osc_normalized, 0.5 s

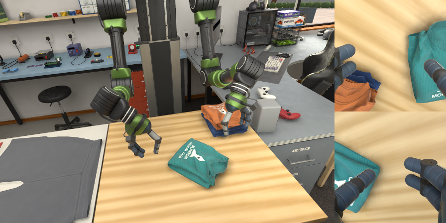R 614 -145 132, 10 18 -98, -26 -95 -20, 35, tips 0 -27 146, 12 25 147, -12 26 147. L 572 207 140, 11 5 -99, 42 -91 0, 84, tips 0 51 145, 12 -50 147, -12 -50 147. Base. Camera 1134 -121 632, -83 9 -55, 16 99 -7

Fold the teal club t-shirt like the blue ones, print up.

[-0.205, -0.171, -0.050, 0.000, -0.027, 0.099, 0.43, 0.000, 0.000, 0.000, 0.000, 0.000, 0.000, 0.000, 0.000, 0.000, -0.044, -0.019, 0.005, -0.034, 0.050, 0.205, -0.34, 0.000, 0.000, 0.000, 0.000, 0.000, 0.000, 0.000, 0.000, 0.000, 0.000, 0.000, 0.000]
